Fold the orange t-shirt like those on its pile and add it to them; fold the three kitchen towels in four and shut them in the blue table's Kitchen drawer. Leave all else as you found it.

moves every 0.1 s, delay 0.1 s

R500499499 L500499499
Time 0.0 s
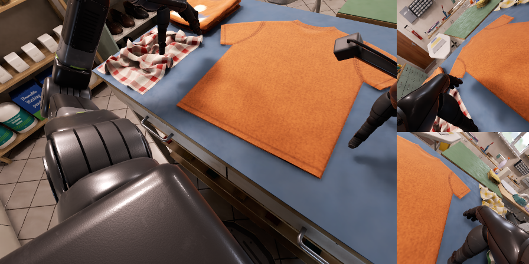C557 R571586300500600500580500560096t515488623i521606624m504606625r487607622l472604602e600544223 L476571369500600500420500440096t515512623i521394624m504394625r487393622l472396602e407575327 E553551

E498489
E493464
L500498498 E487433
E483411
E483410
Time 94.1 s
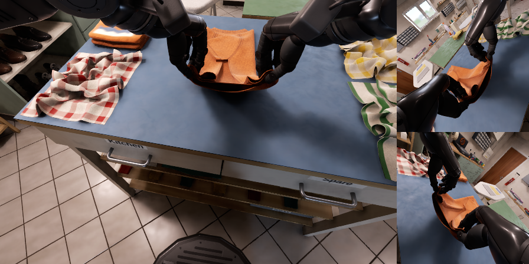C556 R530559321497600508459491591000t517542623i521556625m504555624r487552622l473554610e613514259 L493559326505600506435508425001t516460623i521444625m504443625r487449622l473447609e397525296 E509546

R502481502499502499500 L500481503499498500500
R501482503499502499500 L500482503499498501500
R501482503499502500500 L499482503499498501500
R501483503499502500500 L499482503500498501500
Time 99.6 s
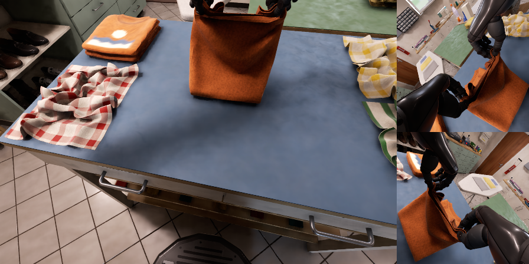C556 R538549358501600497469503595000t516542623i521556625m504555624r487552622l473554610e595514276 L500549364498600497442497419001t516460623i521444625m504443625r487449622l473447609e422522306 E509546

R502514520499500500500 L502515520499500501500
R502515520499500500500e487509513 L502514519499500501500
R502515518499500499500 L502514518499500501500
R502514516499500499500 L502513516
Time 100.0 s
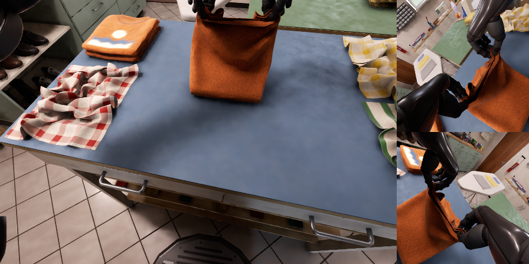C556 R539555366502600495469505595000t516542623i521556625m504555624r487552622l473554610e590518281 L501555372497600495442494419001t516460623i521444625m504443625r487449622l473447609e427525308 E509546

R501514514499500499500 L501515514499500501500
R501513514499500500500 L501514513499500501500
R501513513499500499500 L502514512499500501500
R502513512499500499500 L502513512499500501500
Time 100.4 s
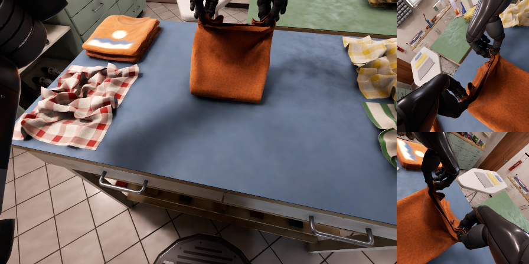C556 R540561372502600493469508595000t516542623i521556625m504555624r487552622l473554610e586522285 L501561378495600493442492419001t516460623i521444625m504443625r487449622l473447609e432529310 E509546

R501513510499500499500 L502513511
R501514510499501500500 L501513511499500501500
R501514510498500500500 L501513510
R502514510 L501514509499500501500
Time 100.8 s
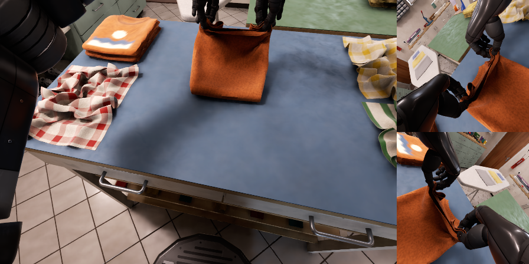C556 R541567376503600491469510595000t516542623i521556625m504555624r487552622l473554610e582526288 L502567382494599492442490419001t516460623i521444625m504443625r487449622l473447609e437532312 E509546

R501514509499500499500 L501514509499500501500e515505502
R501514508499500499500 L501514508499500501500
R500514507499500499500 L501513507499500501500
R501514506499500499500 L500514506499500501500
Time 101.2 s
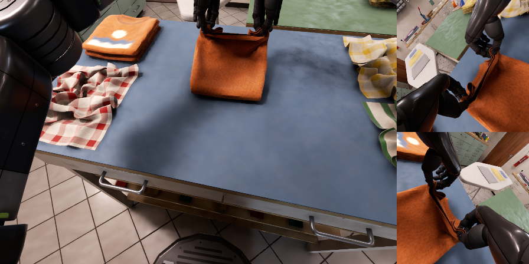C556 R541573380504599488469512594000t516542623i521556625m504554624r487552622l473554610e577530291 L502572386493599490442488420001t516460623i521444625m504443625r487449622l473447609e442534312 E509546

R500513505499500499500 L500513505499500501500
R500508502 L500509502i499505499
R500502500
hold
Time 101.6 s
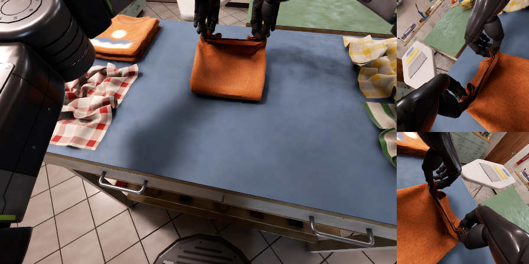C556 R541576381505599487469514594000t516542623i521556625m504554624r487552622l473554610e575532292 L503576387492599489442486420001t515460623i521444625m504443625r487449622l473447609e444536312 E509546

Li500506498
R500499498
hold
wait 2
R501502501500501500500 L501502501
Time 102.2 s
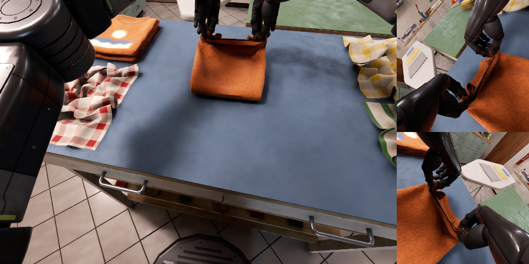C556 R541576381505599487469513594000t516542623i521556625m504554624r487552622l473554610e575532292 L503576387492599489442486420001t515460623i521445625m504443625r487449622l473447609e444536312 E509546

R501505504 L502505504500499500500
R501507507500501500500 L502507506
R502507507500501500500 L501506507500498500500
R502506506500502500500 L502506506
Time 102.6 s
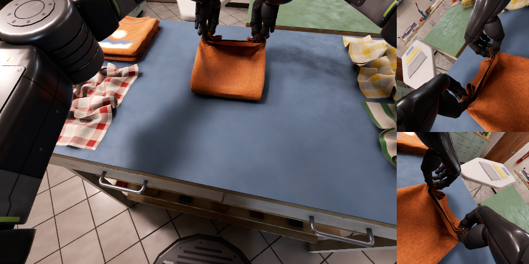C556 R542579384504599487470514594000t516542623i521556625m504554624r487552622l473554610e571534293 L503579390492599488443486419001t515460623i521445625m504443625r487449622l473447609e448538312 E509546

R502505504 L502505505500498500500
R501505503 L502506503
R501505503500501500500 L500505503
R501506503 L500506503501499500500
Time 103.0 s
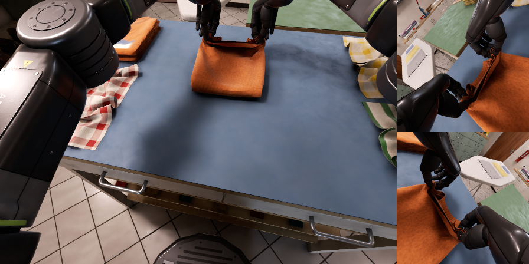C556 R542582386504599487472514595000t516542623i521556625m504554624r487552622l473554610e568537295 L504582392492599488444486418001t515460623i521445625m504443625r487449622l473447609e454539312 E509546

R501506503501501500500 L500505503
R501506502 L501506502501499500500
R502505501501501500500 L501505501
R501504501501501500500 L500505501501499500500
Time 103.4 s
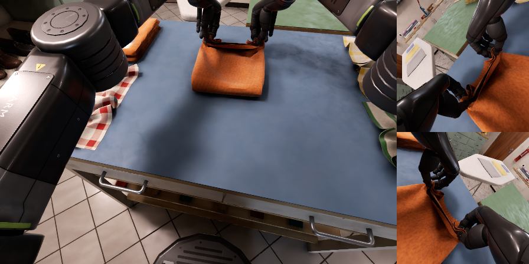C556 R543584388504599487473513595000t516542623i521556625m504554624r487552622l473554610e565539295 L505584394493599489445486417001t515460623i521445625m504443625r487449622l473447609e457541312 E509546

R500504501 L500505500
R500505500 L500505500
R500505499501501500500 L500504499
hold
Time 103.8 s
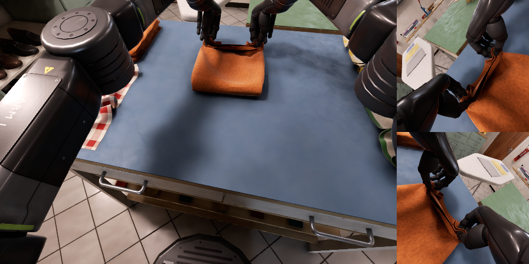C556 R543587389504599488474513596000t516542623i521556625m504554624r487552622l473554610e565540296 L505587395493599489446487417001t515460623i521445625m504443625r487449622l473447609e459542312 E509546

L499500498501500500500
hold
hold
L499499497
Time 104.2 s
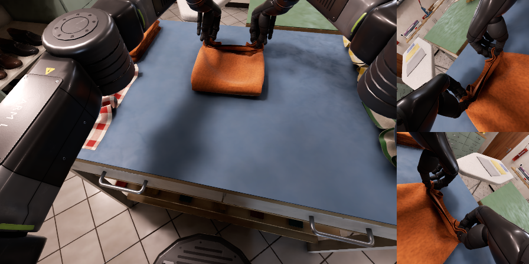C556 R543587389503599488474512596000t516542623i521556625m504554624r487552622l473554610e565540296 L505587396493599490446488417001t515460623i521445625m504443625r487449622l473447609e458542312 E509546

hold
hold
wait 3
R499499497 L499499496
hold
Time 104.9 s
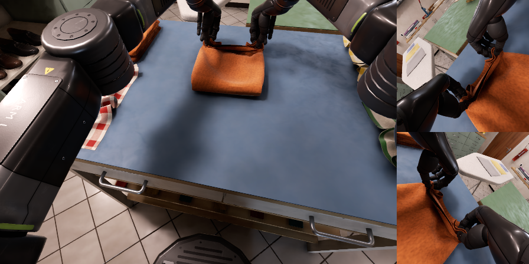C556 R543587389503599488474512596000t516542623i521556625m504554624r487552622l473554610e565540296 L505587395493599490446487417001t515460623i521445625m504443625r487449622l473447609e458542312 E509546

hold
R500499497
hold
hold
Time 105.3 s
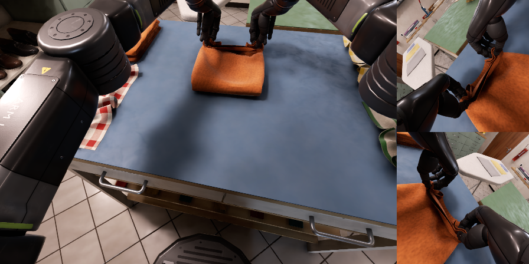C556 R543587389503599488474512596000t516542623i521556625m504554624r487552622l473554610e566540295 L505587395493599490446488417001t515460623i521445625m504443625r487449622l473447609e457542312 E509546

L499499497
hold
Rt500506498 Lt501493498i499505498
R500498498502500501500t499501500i499498500m500501501r500503500l500502500 L499499498501499499500t500497499i499502499m500502499r500497500l500497500
